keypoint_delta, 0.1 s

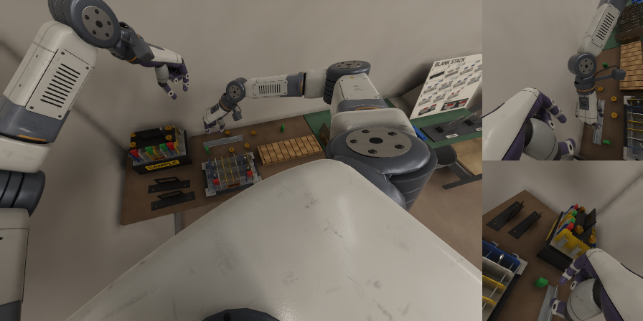R -116 565 460, -3 100 -1, -99 -3 -16, 13, tips 15 27 124, 15 66 125, 7 44 74, -10 40 66, -22 39 60. L -183 315 410, 0 100 0, -59 0 -81, 15, tips 15 -26 124, 15 -68 126, 7 -44 74, -10 -40 66, -22 -39 59. Base. Head -38 61. Camera 733, 0 87 49, 100 0 0

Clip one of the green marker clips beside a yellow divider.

R471546496493500503502500501t500501499i500500500m500500500r500500500l500500500 L500500499500500501500500501t500500500i500501500m500500500r500500500l500500500
